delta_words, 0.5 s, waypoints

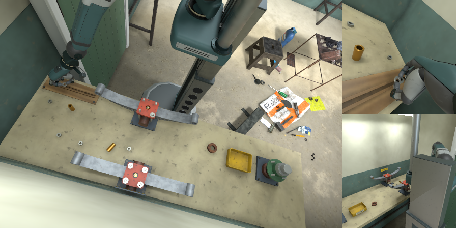R -366 834 454, 0 100 0, -93 0 -36, 9, tips 18 30 107, 18 63 108, 7 45 62. Base. Camera 866, 19 91 37, 98 -21 0

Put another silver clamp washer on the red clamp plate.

R right 125 up 150 near 29 ccw 8 close 9t500505498i501494497m500500500 B500500500
